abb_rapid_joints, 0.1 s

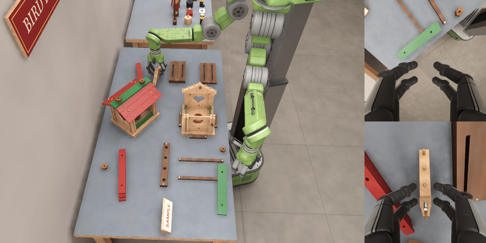R joints 11 -18 50 56 146 107 -21, 447 -267 42, 0 0 -100, -92 40 0, 34, tips 18 -25 147, 18 25 147, -18 25 146, -18 -25 146. L joints 67 -27 85 46 47 -130 14, 234 560 203, 0 1 -100, -82 -57 -1, 31, tips 18 24 146, 18 -24 146, -18 -24 146, -18 24 146. Torso joints 839. Base. Camera 629 1081 1254, -16 -60 -78, -97 23 1
T_ROB_R: MoveAbsJ [10.8,-17.6,49.8,55.6,146.1,106.7,-21.1], vmax, fine, tool0;
T_ROB_R: g_MoveTo 33.9;
T_ROB_R: Set_thumb [18.4,-24.8,146.8];
T_ROB_R: Set_index [18.4,25.0,146.8];
T_ROB_R: Set_middle [-18.4,25.0,146.5];
T_ROB_R: Set_ring [-18.4,-25.0,146.5];
T_ROB_L: MoveAbsJ [67.2,-26.9,85.2,45.5,47.1,-130.0,14.3], vmax, fine, tool0;
T_ROB_L: g_MoveTo 31.4;
T_ROB_L: Set_thumb [18.4,23.7,146.2];
T_ROB_L: Set_index [18.4,-23.7,146.1];
T_ROB_L: Set_middle [-18.4,-23.9,146.2];
T_ROB_L: Set_ring [-18.4,23.7,146.3];
Set_torso [838.5];
Set_base [0.0,0.0,0.0];

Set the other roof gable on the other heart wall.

T_ROB_R: MoveAbsJ [10.8,-17.3,49.0,55.5,146.7,105.6,-20.6], vmax, fine, tool0;
T_ROB_R: g_MoveTo 34.3;
T_ROB_R: Set_thumb [18.4,-24.9,146.8];
T_ROB_R: Set_index [18.4,25.5,147.1];
T_ROB_R: Set_middle [-18.4,24.9,146.4];
T_ROB_R: Set_ring [-18.4,-25.1,146.4];
T_ROB_L: g_MoveTo 31.5;
T_ROB_L: Set_thumb [18.4,23.5,146.4];
T_ROB_L: Set_index [18.4,-23.6,146.2];
T_ROB_L: Set_middle [-18.4,-24.5,146.2];
T_ROB_L: Set_ring [-18.4,23.8,146.2];
